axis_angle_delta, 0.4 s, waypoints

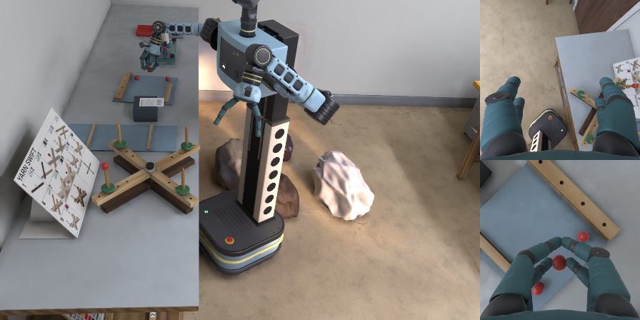R 222 -637 92, 41 8 -91, 21 -98 1, 0, tips 19 -4 131, 19 9 131, -19 16 131, -19 -19 131. L 401 470 436, 42 24 -88, 73 -67 16, 112, tips 19 66 131, 19 -66 131, -19 -66 131, -19 66 131. Base. Camera 1077 1394 1196, -47 -63 -61, -83 55 7

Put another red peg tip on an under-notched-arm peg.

right position: 6.1 9.7 3.3; rotation: 0.28 -0.01 0.96 1.5; gripper: 0.0; thumb: 0.0 0.3 -0.2; index: 0.0 -0.4 -0.2; middle: 0.0 -0.6 -0.2; ring: 0.0 0.6 -0.2
left position: 0.0 0.0 0.0
base: 0.0 0.0 0.0
